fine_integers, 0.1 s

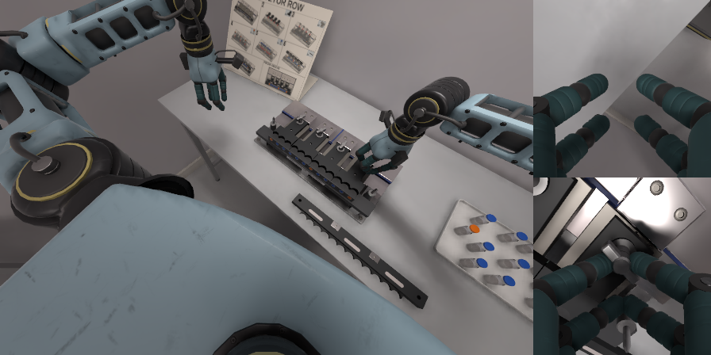R 475 -86 107, 0 0 -100, 51 -86 0, 8, tips 18 -12 129, 19 12 130, -19 6 127, -19 -5 127. L 387 369 195, 0 0 -100, -89 -46 0, 20, tips 19 18 131, 19 -18 131, -19 -18 131, -19 18 131. Base. Camera 107 33 550, 38 23 -90, 52 -86 0
47525,-8644,10713,30273,8333,-30,790,1806,-1237,12933,1857,1174,12952,-1857,601,12697,-1857,-484,12671,38655,36892,19471,26822,-16347,35,1982,1851,1795,13132,1857,-1807,13083,-1857,-1783,13097,-1857,1790,13090,0,0,0

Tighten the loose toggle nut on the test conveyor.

47233,-7511,10862,31350,-1703,-53,0,1816,133,12359,1857,-1094,11850,-1857,-857,12001,-1857,947,11823,38653,36894,19465,26825,-16348,43,1969,1847,1791,13135,1857,-1757,13159,-1857,-1762,13112,-1857,1761,13105,-7,4,4
